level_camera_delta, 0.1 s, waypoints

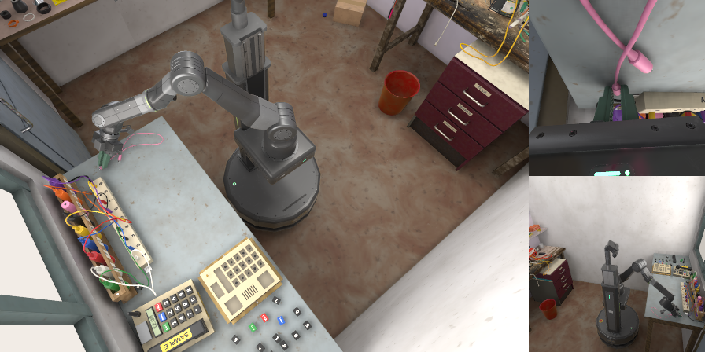R -654 1138 573, -41 72 -55, 80 0 -60, 10. Base. Camera 1155, -2 91 41, 100 2 0

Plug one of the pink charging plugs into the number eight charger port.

R510470500510492508490 B500500500
